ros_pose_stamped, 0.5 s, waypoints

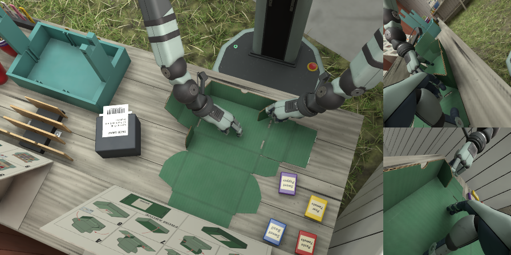R 521 -20 12, 1 4 -100, 11 99 4, 81, tips 13 -11 103, 20 90 104, 5 90 105, -8 34 56. L 443 136 28, 0 0 -100, -26 97 0, 27, tips 13 -12 91, 13 -67 92, 5 -37 63, -8 -34 55. Base. Camera 920 149 1111, -30 -22 -93, -36 93 -10
right_pose: {position: {x: 0.5214, y: -0.0196, z: 0.0122}, orientation: {x: 0.057, y: 0.998, z: 0.021, w: 0.004}}
right_gripper: {position: 0.0806}
right_thumb: {thumb_x: 0.0127, thumb_y: -0.0110, thumb_z: 0.1030}
right_index: {index_x: 0.0199, index_y: 0.0895, index_z: 0.1038}
right_middle: {middle_x: 0.0051, middle_y: 0.0903, middle_z: 0.1052}
right_ring: {ring_x: -0.0084, ring_y: 0.0338, ring_z: 0.0560}
left_pose: {position: {x: 0.4431, y: 0.1361, z: 0.0284}, orientation: {x: -0.130, y: 0.991, z: -0.002, w: 0.001}}
left_gripper: {position: 0.0269}
left_thumb: {thumb_x: 0.0129, thumb_y: -0.0122, thumb_z: 0.0908}
left_index: {index_x: 0.0130, index_y: -0.0665, index_z: 0.0920}
left_middle: {middle_x: 0.0053, middle_y: -0.0369, middle_z: 0.0625}
left_ring: {ring_x: -0.0084, ring_y: -0.0342, ring_z: 0.0551}
base: {forward: 0.0000, left: 0.0000, turn_left: 0.000}

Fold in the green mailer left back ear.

right_pose: {position: {x: 0.5202, y: -0.0205, z: 0.0004}, orientation: {x: 0.057, y: 0.998, z: 0.019, w: -0.001}}
right_gripper: {position: 0.0738}
right_thumb: {thumb_x: 0.0110, thumb_y: -0.0019, thumb_z: 0.1056}
right_index: {index_x: 0.0198, index_y: 0.0896, index_z: 0.1038}
right_middle: {middle_x: 0.0035, middle_y: 0.0937, middle_z: 0.1053}
right_ring: {ring_x: -0.0084, ring_y: 0.0338, ring_z: 0.0563}
left_pose: {position: {x: 0.5096, y: 0.1699, z: 0.0203}, orientation: {x: -0.153, y: 0.988, z: -0.029, w: 0.004}}
left_gripper: {position: 0.0271}
left_thumb: {thumb_x: 0.0130, thumb_y: -0.0122, thumb_z: 0.0910}
left_index: {index_x: 0.0131, index_y: -0.0664, index_z: 0.0911}
left_middle: {middle_x: 0.0053, middle_y: -0.0370, middle_z: 0.0625}
